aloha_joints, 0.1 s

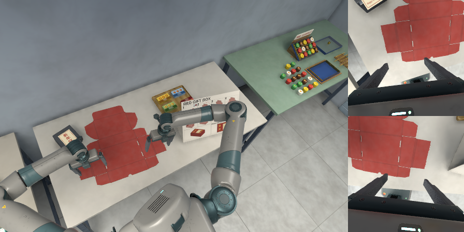R joints 94 44 -112 116 87 -65 71, 532 -194 166, 0 12 -99, 0 -99 -12, 128. L joints 81 45 -94 116 82 -76 71, 533 182 166, 0 -13 -99, 0 -99 13, 128. Torso joints 785. Base. Camera -24 122 1438, 47 -32 -83, -40 -91 12
[1.422, 0.788, -1.648, 2.021, 1.432, -1.333, 1.246, 1.00, 1.646, 0.775, -1.952, 2.023, 1.513, -1.136, 1.242, 1.00, 0.785, 0.000, 0.000, 0.000]

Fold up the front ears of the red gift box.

[1.408, 0.787, -1.654, 2.016, 1.419, -1.323, 1.243, 0.69, 1.632, 0.772, -1.957, 2.017, 1.501, -1.127, 1.242, 0.69, 0.785, 0.000, 0.000, 0.000]
